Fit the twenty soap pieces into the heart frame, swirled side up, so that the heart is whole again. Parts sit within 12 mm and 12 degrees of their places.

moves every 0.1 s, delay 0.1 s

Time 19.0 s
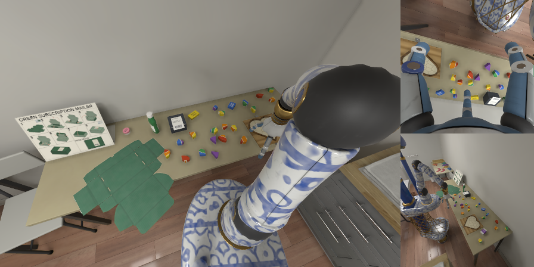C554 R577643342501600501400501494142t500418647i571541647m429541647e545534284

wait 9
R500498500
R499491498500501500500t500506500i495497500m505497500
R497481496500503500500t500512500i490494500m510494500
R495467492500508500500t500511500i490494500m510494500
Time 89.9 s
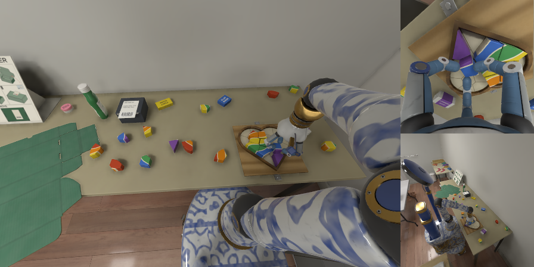C554 R578626323500600500443500582029t500476632i519510633m481511633e549534254

R499505499
R499505500
R500505500t500506497i491496495m509495495
R500503500t500502499i497499499m503498499
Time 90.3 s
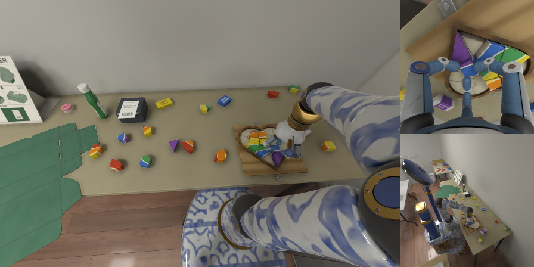C554 R577628323500600500443500582029t500476632i518510633m481511633e549534255

R500501500t500499500i501500500m499500500
Rt500498500i502501500m499501500
Rt500497500m498502500
Rt500497500i504503500m496502500
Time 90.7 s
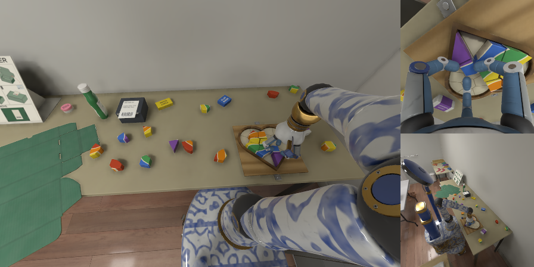C554 R577628323500600500443500582032t500474632i520511633m480511633e549534255

Rt500499500m497502500
hold
hold
R499489500t500498500i502501499m498501499
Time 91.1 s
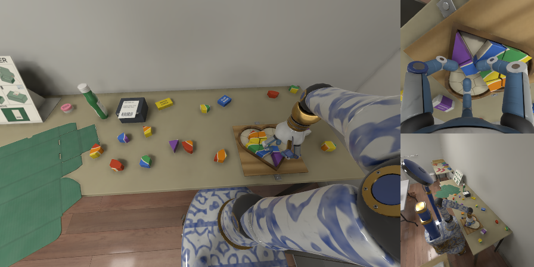C554 R577628323500600500443500582038t500473632i523513633m477513633e549534255

R496479501
R479477506500501500500i502501500
R458481511500503500500
R444489513500506500500
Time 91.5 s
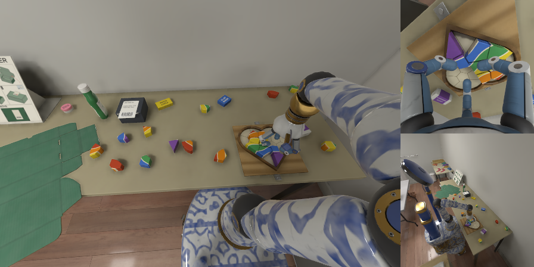C554 R568619326501600501445500584041t500471632i525514633m475514632e549534250

R437496514499507501500
R435500514499508501500
R434501514500508501500
R434501512501508502500
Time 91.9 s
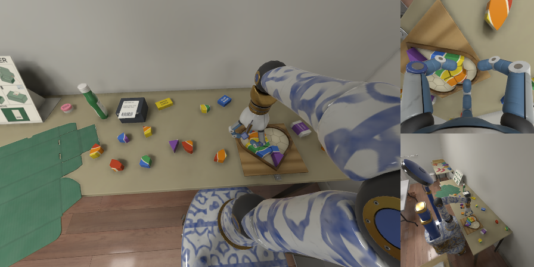C554 R541618332502600500455501589042t500471632i525515633m475514632e546533255

R433501511500508502500
R433501510500508501500
R433501509500508501500
R434501508500508502500
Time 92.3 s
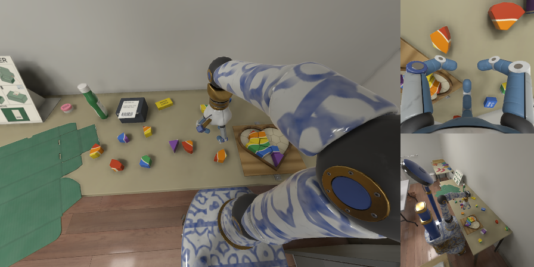C554 R512618337502600500467501594042t500471632i525515633m475514632e540532266

R433501507500509501500
R433501506500508501500
R433501505501508501500
R433502504501508501500
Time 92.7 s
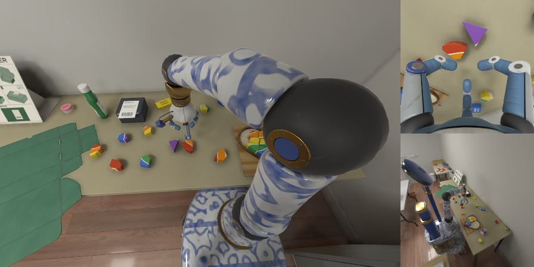C554 R483618340502600500479500598042t500471632i525515633m475514632e529534279

R433502503500508501500
R433501503500508501500
R433501502501508502500
R433502500501508502500
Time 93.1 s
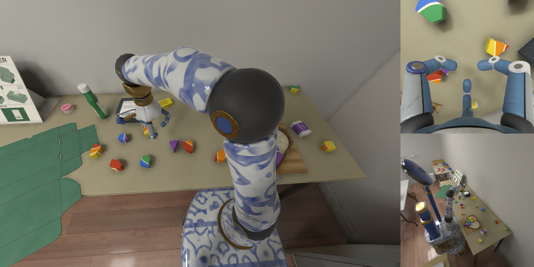C554 R453618341501600500491500600042t500471632i525515633m475514632e513540291

R436502499500507501500
R444502499500505501500
R453502498501503501500
R465502498501502501500
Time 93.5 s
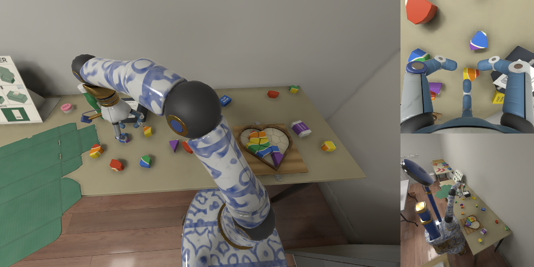C554 R429618341501600500499500600042t500471632i525515633m475514632e496551298

R478502499
R490500500
hold
R499500500
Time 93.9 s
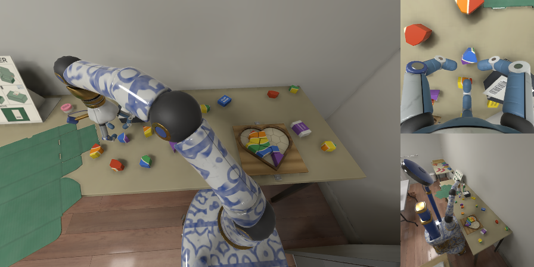C554 R423618340500600500500500600042t500471632i525515633m475514632e492555299

hold
R500502501
R499508502
R498515502
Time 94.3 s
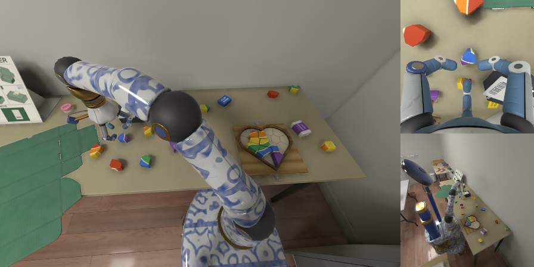C554 R422620341500600500500500600042t500471632i525515633m475514632e491556300

R498520502501499500500
R499521502
R499517500
R499511500t500504500i498498500m502499500
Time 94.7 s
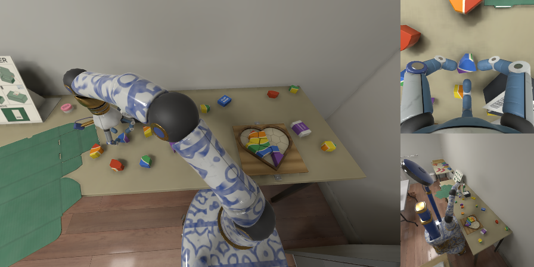C554 R421628342500600501499499600042t500471632i525515633m475514632e490557300

R500506500t500506500i496497500m504498500
Ri496497500
Rt500503500i495498500m504498500
R500500500t500502500i495498500m504498500
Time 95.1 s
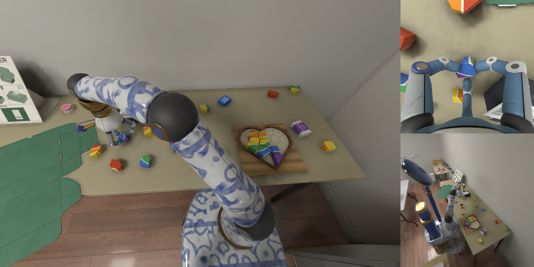C554 R421630342500600501499499600032t500477632i521512633m479512632e490557300

Rt500502500i495498500m504498500
Rt500503500i496497500m504498500
Rt500503500i496497500m504498500
Rt500500499i498499498m502499499
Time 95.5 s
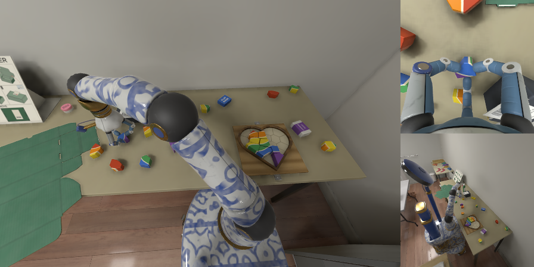C554 R421630342500600501499499600025t500479633i517510633m482510633e490557300

Rt500503497i494497495m505497496
Ri493496495m506497496
R500498500t500506498i492496496m508496496
R500489500t500506497m508495495
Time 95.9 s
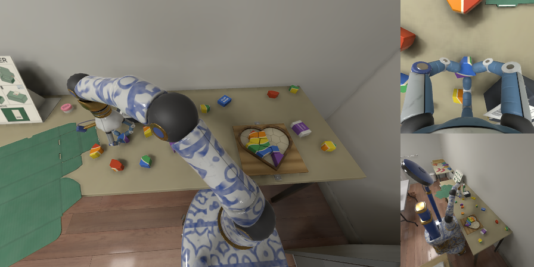C554 R421630342500600501499499600025t500479632i517509633m482510633e490557300

R503479499t500507497i491495495m509495495
R516470498500502500500t500507496i490494494m510494494
R531467498500505500500i489494493m510493493
R548477497500510500500
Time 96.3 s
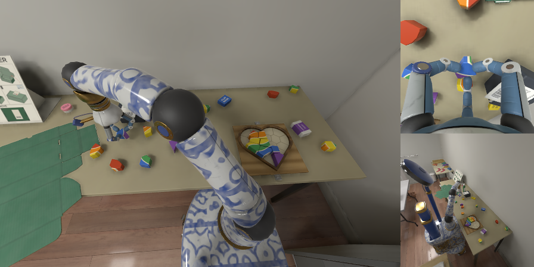C554 R428618341500600502503498600025t500479633i517509633m483511633e496551297

R560490495500514500500t500509495i487494491m511492492
R565497494500517500500
R566499495499519500500
R565499495499519499500
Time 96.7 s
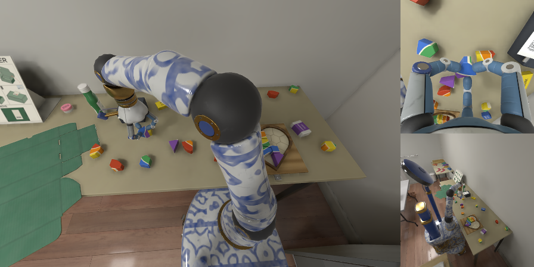C554 R456616338499600502527499596025t500479633i517509633m483511633e516538286

R566499495500519499500
R565500494500519499500
R565500494499519499500
R565500495499518499500
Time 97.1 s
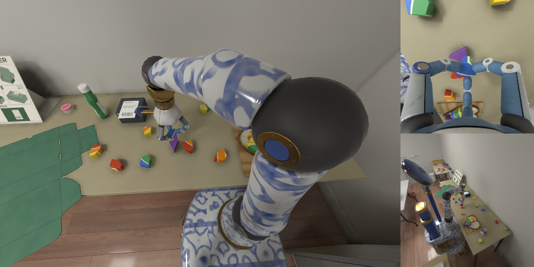C554 R484616335499600502553499585025t500479633i517509633m483511633e533533273

R566499495499519499500
R566499495500519499500
R566500495500519499500i486494491m512491492e524502474
R566500495499519499500
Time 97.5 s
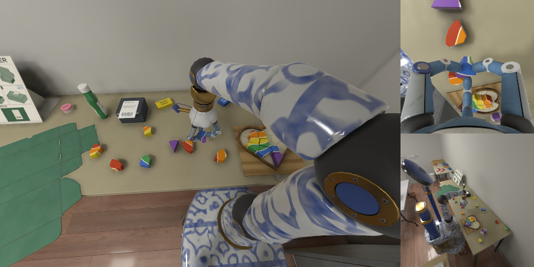C554 R513617333499600502575500566025t500479633i517509633m482511633e544533260

R565500495499519499500
R566499495500519499500
R566499495500518499500
R567500494500518499500t500510494i489491492
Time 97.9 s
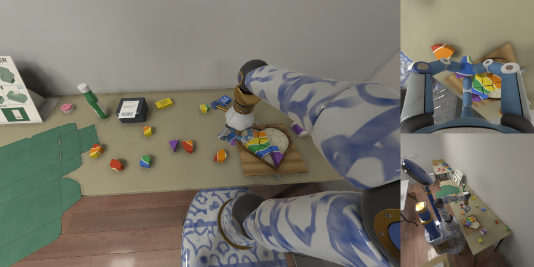C554 R541617330498600502590501543024t500478633i515511633m483510633e549534251

R566500495500519498500
R565500495499518498500
R564500495499517499500e499498509
R557502496500512498500
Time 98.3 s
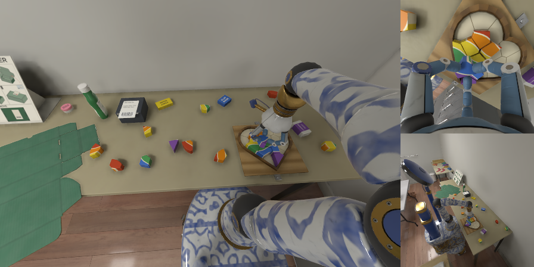C554 R569617327498600501598502517024t500478633i516510633m483510633e548534252

R547503496500507498500
R533505498
R521507499500501498500
R510505500m510490492
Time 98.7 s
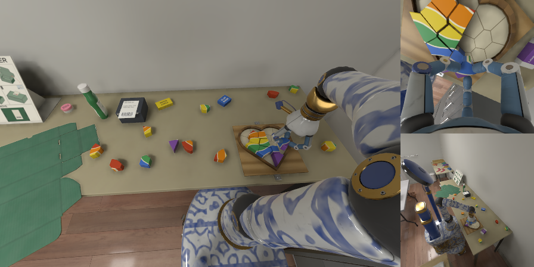C554 R585620326499600501599501511024t500478633i516510633m483510633e547533258

hold
hold
hold
R500501499500502500500
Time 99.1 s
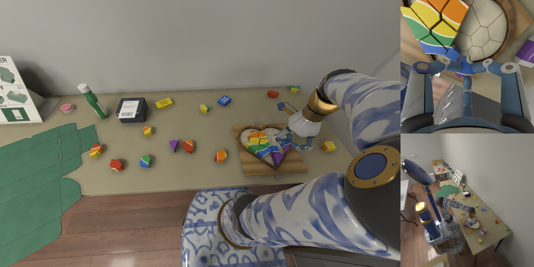C554 R585620326500600501599500511024t500478633i516510633m483510633e547533258

R500503497501503500500
R500503496501504500500
R500503496501504500500i489491492
R499505497501504500500
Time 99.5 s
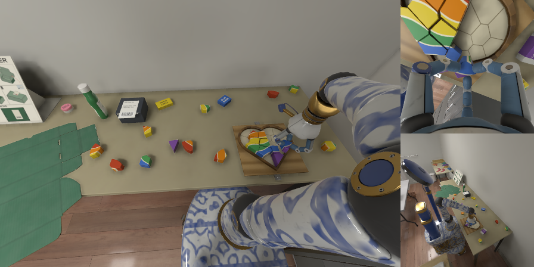C554 R585621324500600503600500505024t500478633i516510633m483510633e547533256

R500505499
R500505500
R500505500
R499505500
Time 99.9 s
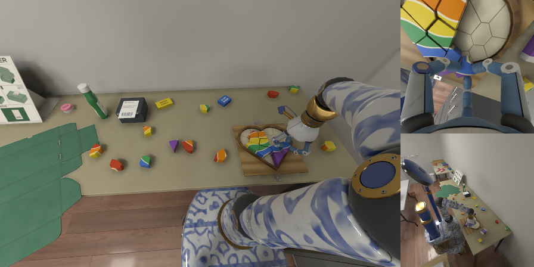C554 R585624324500600503600500504024t500478634i516510633m483510633e547533257

R499505500
R499505500
R499505500
R499505500t500511493i490491492m509490492
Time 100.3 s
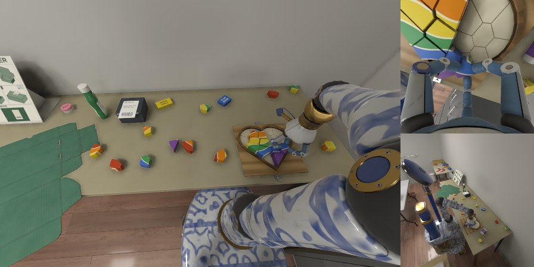C554 R584626324500600503600500504024t500478634i516510633m483510633e547533258

R500505500
R500503499
R500502499t500507496i494494496m505494496
Rt500501499i499499499m501499499
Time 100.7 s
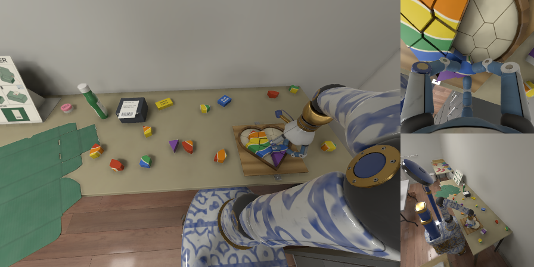C554 R584628324500600503600500504024t500478634i516509633m483510633e547533258

R500501500t500499500i501501500m499500500
Rt500498500m498501500
Rt500497500i502502500
R500499500t500496500i503502500m497502500
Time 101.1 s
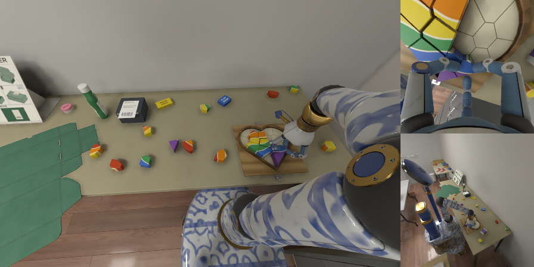C554 R584628324500600503600500504027t500476633i517510633m482510633e547533258

hold
Rt500499500i503501500
Rt500502500
R500496500t500499500i504502500m496502500
R500487500t500494500i507504500m493504500
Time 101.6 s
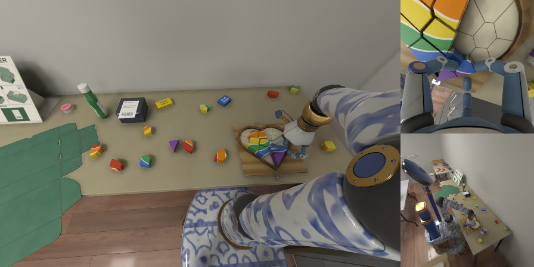C554 R584628324500600503600500504033t500474633i520512633m480512633e547533258

R492480501500498500500
R474478505499494500500
R456481509499489500500
R443490510500483500500
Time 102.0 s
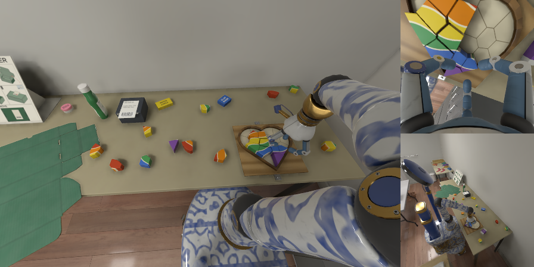C554 R577619325500600503600500510047t500468633i527516633m473515633e548534251

R436497508500479500500e507502492
R435500507499477500500t500501499e506501500
R435501506499476501500e503499506
R435501504499476501500
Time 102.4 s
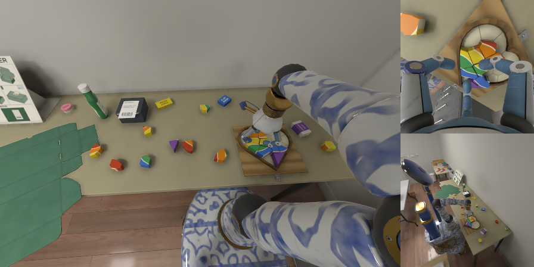C554 R550618329501600503591498541047t500468633i527516633m473516633e550534250

R435501502500476501500
R435501500500476501500
R436501498499476501500
R436501497499476501500
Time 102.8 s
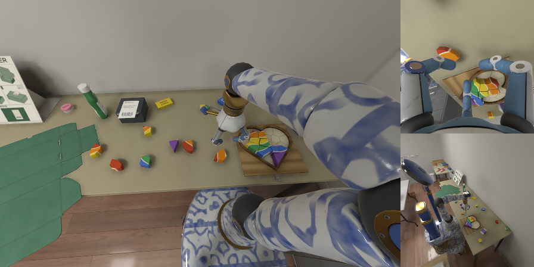C554 R522618330502600502571497570047t500469632i527516633m473516633e547533257

R435501495499475501500
R436501493499475501500
R437501492499476501500
R436501490499476502500
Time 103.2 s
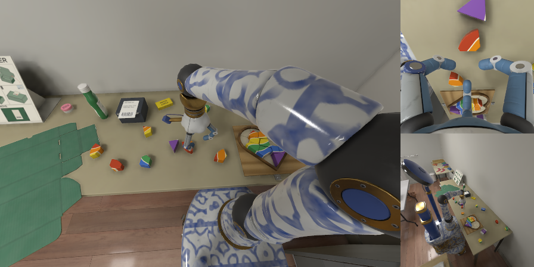C554 R494618328502600501540498591047t500469632i527516633m473516633e538532267

R437501488500476502500
R437501486500476501500
R436502484499476501500
R438502483499476501500
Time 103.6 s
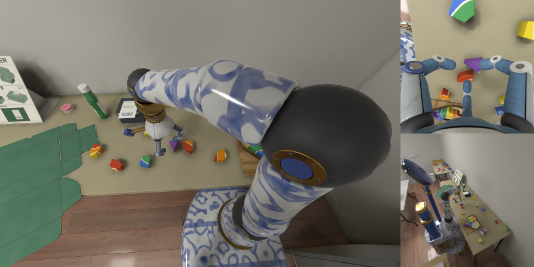C554 R466618323501600501505499600047t500469632i527516633m473516633e525534276

R439503482499476501500
R440506480499478501500
R443509480500481501500e461515510
R452511482500487501500
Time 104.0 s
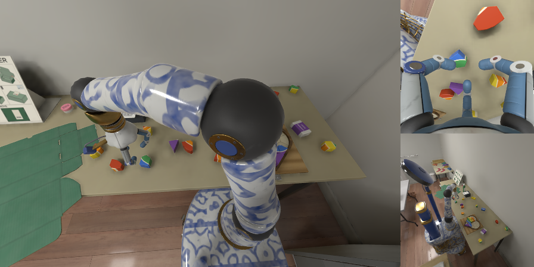C554 R439619314501600501472500596047t500469632i527516633m473516633e508540283

R463511485500493501500
R474509489
R484506493500499501500
R493503498
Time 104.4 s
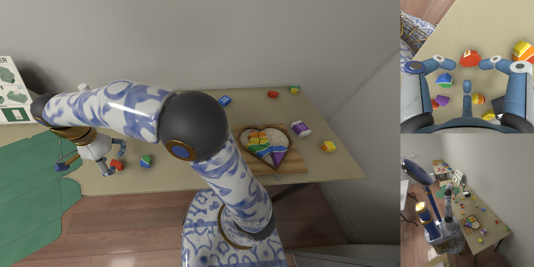C554 R425623309501600501463500593047t500469632i527516633m473516633e499545285

hold
R500500500
hold
R500503501
R501510504500500501500
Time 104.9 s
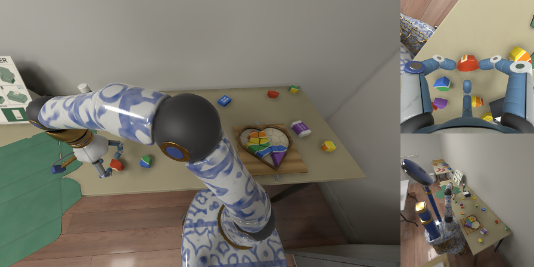C554 R424623309501600501462500593047t500469632i527516633m473516633e498545285

R502515505501500501500
R501515503
R501511501t500503500i496497499m504498499
R500506500i495497499m505497499
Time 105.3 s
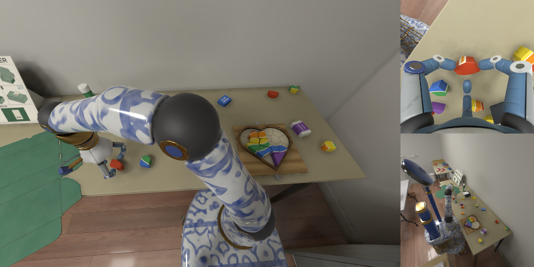C554 R424630310500600502462498593045t500470632i526515633m474515633e498546285

R500502500t500503500m504497500
Rt500505500i496498500m504498500
Rt500505500i496498500m504498500
Rt500504500i496498500m504498500
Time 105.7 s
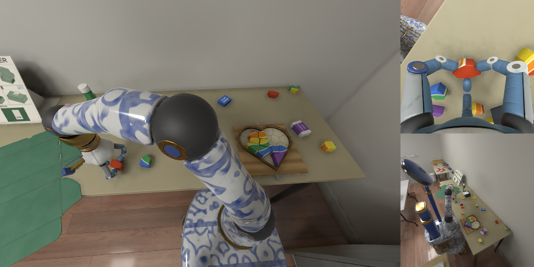C554 R424630310500600502462498593033t500475632i521512632m479512632e498546286

Rt500503500i496498500m504498500
Rt500500499i497498498m503498498
Rt500504497i493496495m507496495
Rt500507495i489494492m512493492
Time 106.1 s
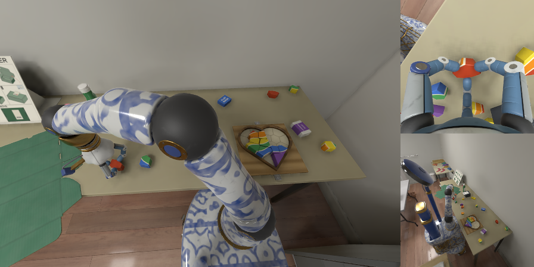C554 R424630310500600502462498593031t500475632i520511632m480511632e498546286

Ri489494493
R500496500t500508496
R500487500
R506477501
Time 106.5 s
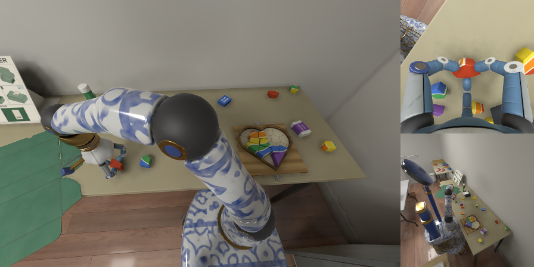C554 R424628310500600502462498593031t500475632i520511632m480511632e498545285

R518468505
R533468511
R548481515500499500500
R557494518499498500500
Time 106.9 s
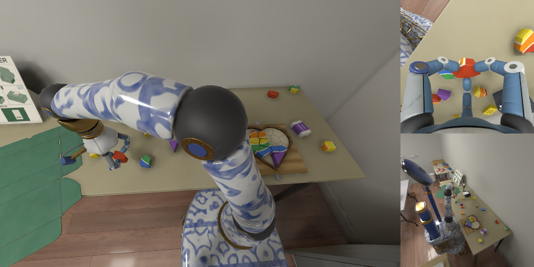C554 R438617314499600502462498592031t500475633i520511632m480511632e511539282

R561498519499498500500
R561499518500498499500
R562500518500498499500
R561500519500498499500
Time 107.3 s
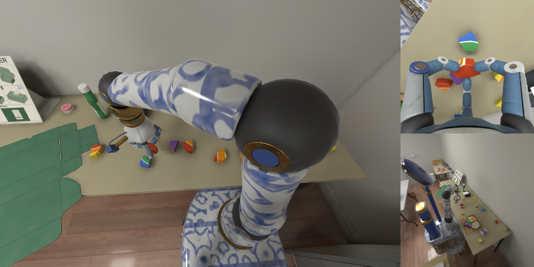C554 R465617322499600501459498591031t500475633i520511632m480511632e528534275

R562500519500498499500
R562500519500498499500
R562500519500498499500
R562500519500498499500
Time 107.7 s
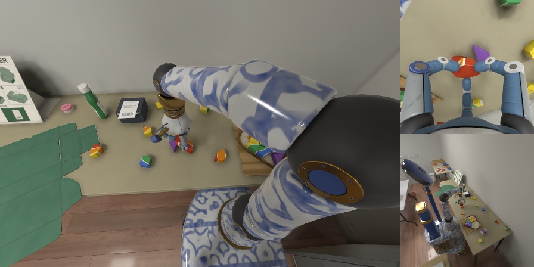C554 R492617330498600501456498590031t500475633i520511632m480511632e538532267

R561500519501498499500
R562500520501498499500
R562500520500498499500
R563500519500498498500
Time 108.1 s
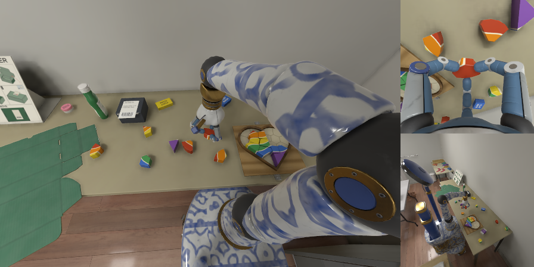C554 R519617338498600501453498588031t500475633i520511632m480511632e542532263

R562500519501498498500
R562501519501498499500
R561501520500498499500
R557501518
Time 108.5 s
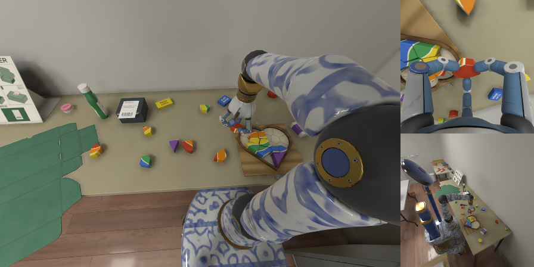C554 R545617345498600501450498587031t500475633i520511632m480511632e542532268

R550502515501499498500
R540504512
R526507509
R515507505
